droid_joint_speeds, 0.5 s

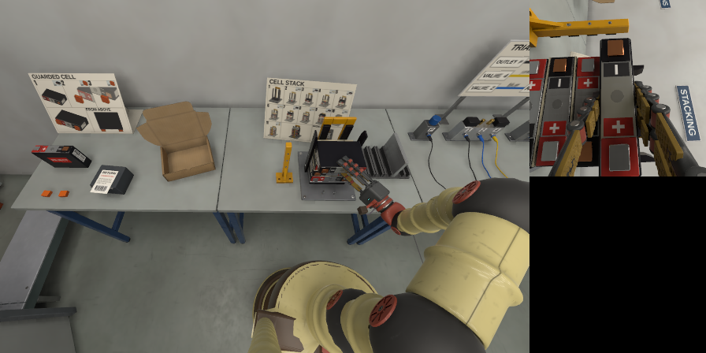R joints 36 -3 76 90 -82 -88 106, 529 -16 212, 69 73 0, 0 0 100, 44. Torso joints 268. Base. Camera 44 201 894, 49 9 -86, 17 -98 0

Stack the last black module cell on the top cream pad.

[0.00, 0.01, 0.00, -0.01, 0.00, 0.00, 0.00, 0.53, 0.000, 0.000, 0.000, 0.000]
